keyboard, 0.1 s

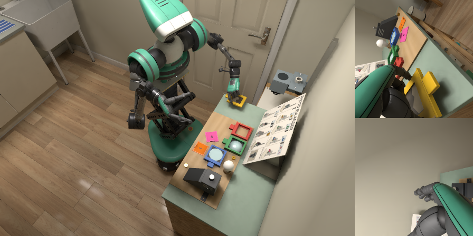R 13 747 597, 98 -16 -7, 1 43 -90, 96, tips 15 -12 123, 21 106 124, 4 106 125, -13 107 122, -28 104 102. L 331 1164 1002, 38 90 -23, 50 1 87, 62, tips 15 6 125, 16 -97 125, 7 -45 63, -10 -43 56, -22 -42 51. Base. Camera 2064, -3 81 59, 100 4 0

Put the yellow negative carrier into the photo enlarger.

L> d14 f4 w17 x15
